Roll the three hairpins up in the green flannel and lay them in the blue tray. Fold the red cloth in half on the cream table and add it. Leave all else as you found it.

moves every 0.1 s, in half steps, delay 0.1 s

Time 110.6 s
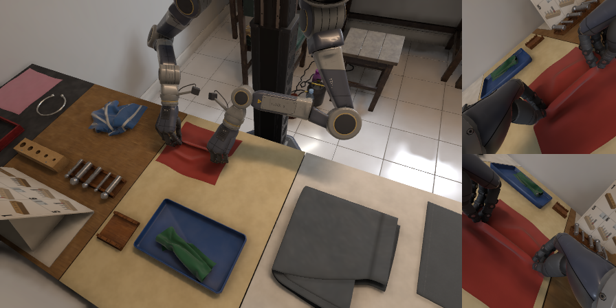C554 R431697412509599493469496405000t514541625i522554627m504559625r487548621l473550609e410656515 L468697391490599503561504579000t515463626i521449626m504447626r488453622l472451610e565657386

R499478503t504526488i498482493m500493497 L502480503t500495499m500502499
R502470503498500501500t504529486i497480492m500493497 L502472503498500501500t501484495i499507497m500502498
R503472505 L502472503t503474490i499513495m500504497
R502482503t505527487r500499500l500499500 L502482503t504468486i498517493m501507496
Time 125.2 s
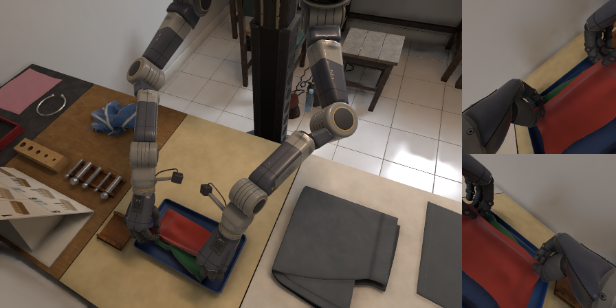C554 R426689320506599485470488405015t515533624i521562626m504563626r487562622l472565610e417637431 L467689300484599496559513580013t515467624i522438626m504438626r487438622l471436610e552640373

R499496498t500495500i500503499m500503499l501503499 L496496500498500501500t500505500r501496500l501495499
L497496499m500499500
R502496499498500501500t500501500i500499500l500501500 L499494498t500499500i500501500l501499500
R499490498 L498488497498498501500
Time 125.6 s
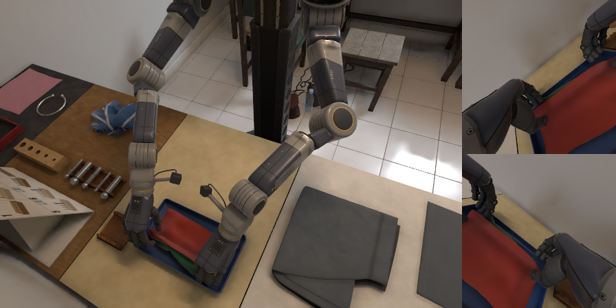C554 R425689319506598484470486406029t515525624i521568625m504569625r487569622l473570609e418637431 L466689299483598495559514580029t515475624i521431625m504431625r488432622l473429609e551639372

R498482497496502500500 L497482499497498502500
R497474499494502501500 L497474499495500503500
R499470503494500501500e488488500 L501470502495500503500
R505468511 L505468511497500502500
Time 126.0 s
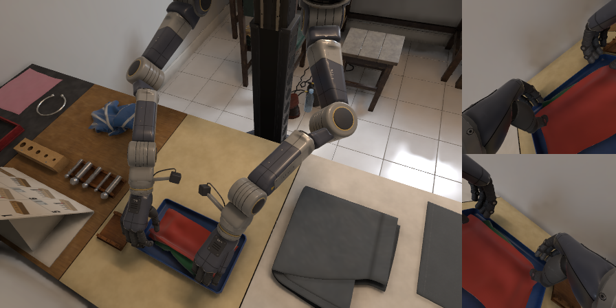C554 R425685318505598481470483406028t515525624i521568625m504569625r487569622l472571609e416635431 L465685298481598492558517580028t515475624i521432625m504431625r488431622l473429609e552639372

R511464526498500501500 L511466526
R523460547500500500500 L523462547e544500503
R533456567504500500500 L533458567503500498500e556502507
R538452580506500499500 L538452580505500497500e556504510
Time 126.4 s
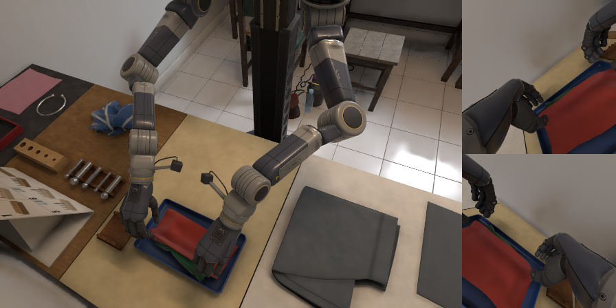C554 R428677325505598480470482406028t515526624i521568625m504569625r487569622l472571609e409636437 L469677305481598492558518580028t515475624i521432625m504431625r488431622l473429609e562639373

R540450583508498497500 L541450585507502496500e552502512
R541450585508498497500 L541450585507502496500e548498512
R542450582508500497500 L540450583507502496500e542494511
R540454579508500497500 L538454580507500496500e537492510
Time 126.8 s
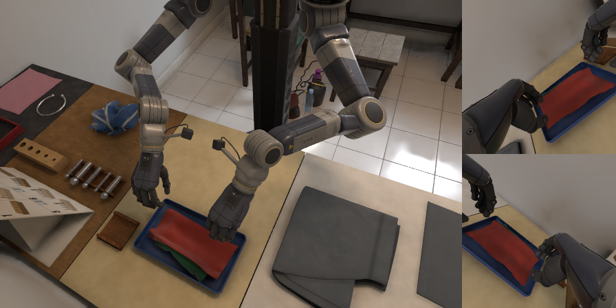C554 R437666343506599484470487406028t515526624i521568625m504569625r487569622l472571609e403636444 L478666323483598495558514580028t515475624i521432625m504431625r488431622l473429609e574640376

R535458570506498499500 L535458570505500497500
R527468554 L525468555504502495500
R518478536504500500500 L516478537
R508490516 L508488516
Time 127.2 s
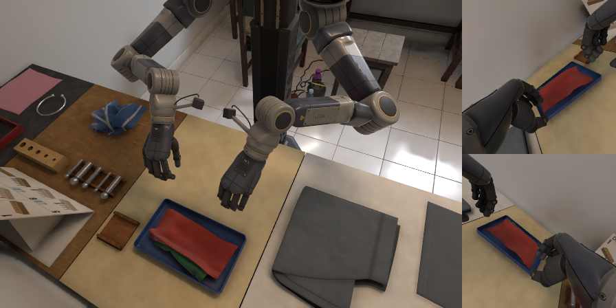C554 R444658357507599487470490405028t515526624i521568625m504569625r487569622l472571609e401635447 L485658336486599498559510580028t515475624i521432625m504431625r488431622l473429609e579639378

L501496506
hold
R499498503
hold
